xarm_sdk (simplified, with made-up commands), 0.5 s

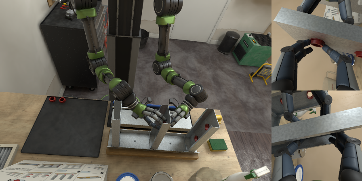R 640 172 1155, 64 76 2, 8 -9 99, 65, tips 0 -42 145, 12 41 147, -12 41 147. L 637 214 1153, 70 -71 13, 0 -18 -98, 27, tips 0 24 146, 12 -24 147, -12 -18 146. Base. Camera 984 -19 1801, -64 10 -76, 4 99 10
right.set_servo_cartesian([640.0, 172.2, 1154.8, 88.9, -6.7, 140.0])
right.set_gripper_position(441)
right.move_thumb(0.0, -41.9, 145.1)
right.move_index(11.5, 40.7, 146.8)
right.move_middle(-11.5, 40.6, 146.8)
left.set_servo_cartesian([636.7, 214.2, 1152.6, -82.6, -7.0, -136.3])
left.set_gripper_position(185)
left.move_thumb(0.0, 23.6, 145.9)
left.move_index(11.5, -23.7, 147.3)
left.move_middle(-11.5, -18.2, 146.1)
base.move(0.0, 0.0, 0.0)

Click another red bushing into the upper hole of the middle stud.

right.set_servo_cartesian([640.0, 172.3, 1154.8, 88.9, -6.7, 140.0])
right.set_gripper_position(446)
right.move_thumb(0.0, -41.9, 146.1)
right.move_middle(-11.5, 40.9, 146.8)
left.set_servo_cartesian([636.8, 214.0, 1152.6, -82.6, -7.0, -136.3])
left.set_gripper_position(261)
left.move_thumb(0.0, 30.4, 145.7)
left.move_index(11.5, -28.4, 147.4)
left.move_middle(-11.5, -23.6, 146.2)
